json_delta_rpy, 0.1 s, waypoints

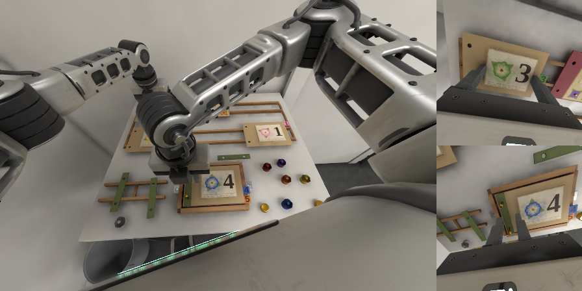R 270 7 850, 0 0 -100, -26 -97 0, 26. L 608 67 813, 8 -2 -100, -24 -97 0, 97. Base. Head -17 55. Camera 109 -21 1204, 55 -17 -82, -29 -96 0

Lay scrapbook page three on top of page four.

{"right": {"position": {"x": 7.6, "y": -66.6, "z": 11.5}, "rotation": {"roll": 0.1, "pitch": -0.1, "yaw": -7.3}}, "left": {"position": {"x": -17.5, "y": -8.4, "z": 44.2}, "rotation": {"roll": 0.2, "pitch": 0.1, "yaw": 0.0}, "grip": 0.78}, "base": {"forward": -0.1, "left": 0.1, "turn_left": 0.0}, "head": {"pan": 0.0, "tilt": -0.2}}
